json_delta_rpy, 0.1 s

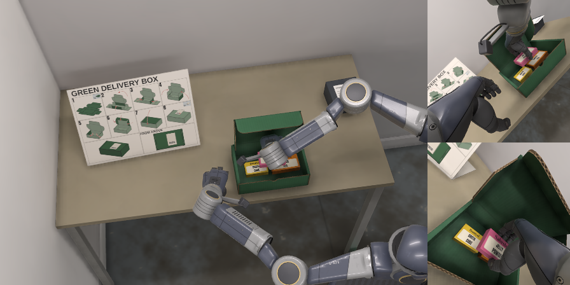R 585 -63 898, -14 -10 -98, 59 -81 0, 49, tips 15 14 124, 20 78 125, 4 78 125, -13 78 121, -27 73 109. L 665 140 938, 6 -16 -99, -34 93 -17, 60, tips 15 -9 124, 21 -84 125, 4 -84 125, -12 -85 122, -27 -87 109. Base. Camera 224 853 2539, 29 -45 -84, -88 -48 -5

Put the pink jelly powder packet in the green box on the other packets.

{"right": {"position": {"x": -0.5, "y": -3.8, "z": -11.1}, "grip": 0.36}}
